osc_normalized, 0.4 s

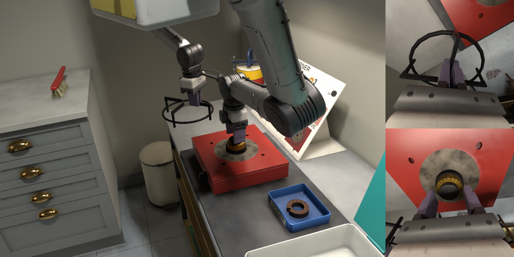R 256 35 898, 0 0 -100, -33 -95 0, 57. L 232 231 959, 0 0 -100, -90 -44 0, 6. Base. Camera -327 -699 1460, 43 76 -49, 83 -54 -10

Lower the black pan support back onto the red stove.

[-0.276, -0.239, 0.261, 0.000, 0.000, 0.000, -0.22, 0.056, -0.303, 0.009, 0.000, 0.000, 0.000, 1.00, 0.000, 0.000, 0.000]
